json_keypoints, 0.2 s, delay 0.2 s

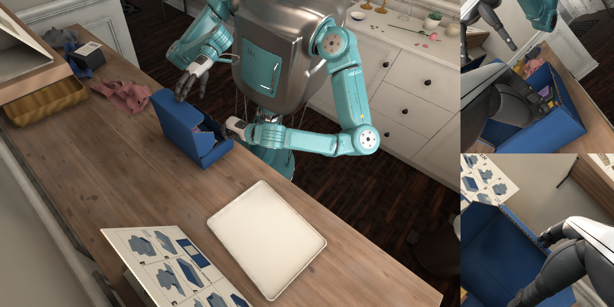R 461 -20 1014, 48 10 -87, 85 18 49, 96, tips 15 -13 123, 21 106 124, 5 105 125. L 410 115 889, 5 -37 -93, -11 92 -38, 0, tips 13 -49 122, 21 -50 125, 4 -49 124. Base. Camera 836 536 1575, -43 -42 -80, -72 69 3
{"right": {"points": [402.7, -31.9, 1118.2, 411.2, -30.5, 985.2, 510.1, -10.1, 1042.4], "thumb": [14.8, -12.7, 122.8], "index": [21.1, 106.0, 124.0], "middle": [4.8, 104.7, 125.0]}, "left": {"points": [404.8, 160.2, 999.9, 409.3, 124.5, 885.0, 411.4, 106.1, 892.5], "thumb": [13.2, -48.5, 121.8], "index": [21.4, -49.6, 125.2], "middle": [3.9, -49.0, 123.8]}, "base": [0.0, 0.0, 0.000]}

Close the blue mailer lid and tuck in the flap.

{"right": {"points": [429.6, -76.3, 1170.2, 417.9, -82.9, 1037.6, 516.9, -37.4, 1077.4], "thumb": [14.8, -10.4, 123.9], "index": [21.0, 104.6, 125.1], "middle": [4.6, 105.0, 124.5]}, "left": {"points": [405.2, 159.5, 994.9, 409.2, 124.2, 879.8, 411.4, 105.8, 887.3], "thumb": [19.1, -71.9, 109.4], "index": [18.7, -30.6, 114.7], "middle": [4.9, -40.2, 119.0]}}
